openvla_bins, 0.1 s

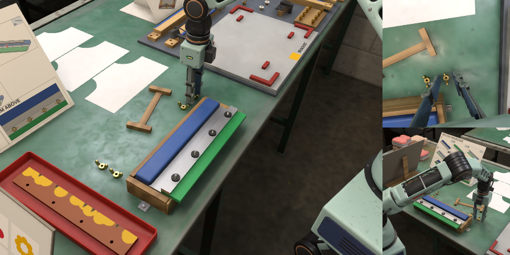R 7 -104 1068, -5 71 70, 41 -62 67, 37. Base. Camera 1520, 5 -71 -70

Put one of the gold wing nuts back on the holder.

128 128 128 128 128 128 0 128 128 128
